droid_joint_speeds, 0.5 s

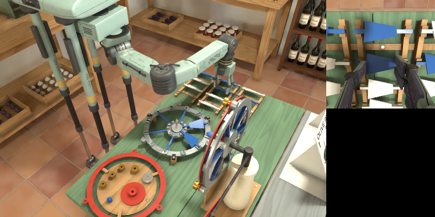R joints 25 97 -88 103 -83 90 -8, 669 231 43, 0 0 -100, 100 -4 0, 61. Torso joints 618. Base. Camera 1052 -776 907, -44 58 -69, 82 56 -5

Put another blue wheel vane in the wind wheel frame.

[0.19, 0.14, 0.22, 0.06, 0.19, 0.18, -0.41, 0.55, 0.000, 0.000, 0.000, 0.000]
